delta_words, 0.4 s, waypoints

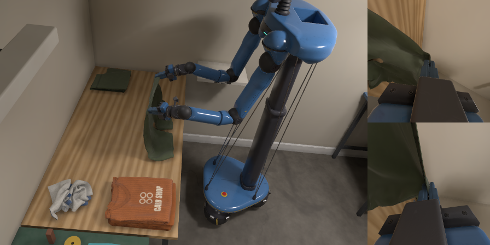R -61 1135 1715, -91 41 3, -41 -91 2, 7. L -74 1135 1366, -81 38 44, -41 -91 2, 3. Base. Camera 1479, 7 66 75, 100 -10 0

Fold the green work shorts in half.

R left 37 down 36 away 2 tipright 5 close 2 L left 37 down 37 tipnear 1 ccw 2 tipright 5 open 2 B500500500
